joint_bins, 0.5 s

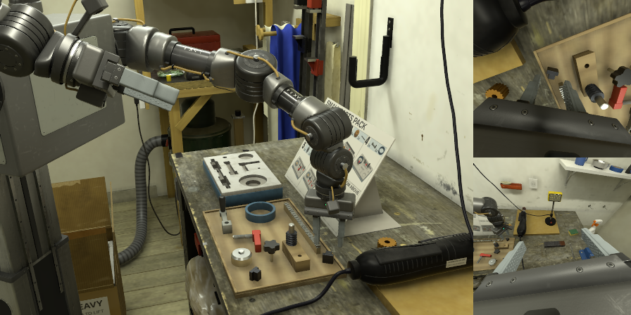R joints 114 60 -74 142 -71 -20 -52, 514 -239 534, 82 37 -43, 53 -78 34, 110. L joints 81 9 -113 43 -67 11 -138, 648 212 72, 0 0 -100, -100 -7 0, 44. Torso joints 928. Camera 880 -831 722, -38 85 -38, 92 39 -4

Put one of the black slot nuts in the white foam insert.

127 129 128 127 129 128 126 255 126 123 125 120 130 132 125 103 128
